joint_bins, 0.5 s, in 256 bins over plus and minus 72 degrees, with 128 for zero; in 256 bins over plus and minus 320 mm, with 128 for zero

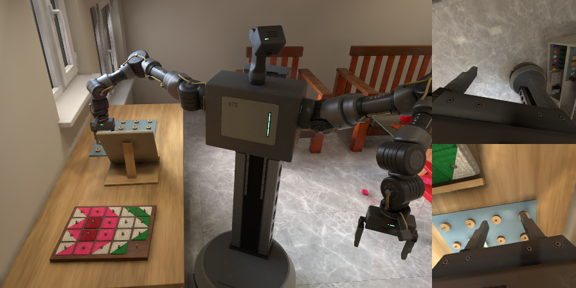R joints 75 122 -102 88 -65 9 27, 46 -761 81, 0 0 -100, 50 -87 0, 68. L joints -33 130 17 110 -57 23 135, 446 481 230, 0 0 -100, 0 -100 0, 110. Torso joints 714. Base. Camera 1224 287 947, -80 -31 -51, -36 93 1

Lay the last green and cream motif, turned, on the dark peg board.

133 151 112 136 138 125 108 158 128 128 128 128 128 128 128 255 128 128 128 128
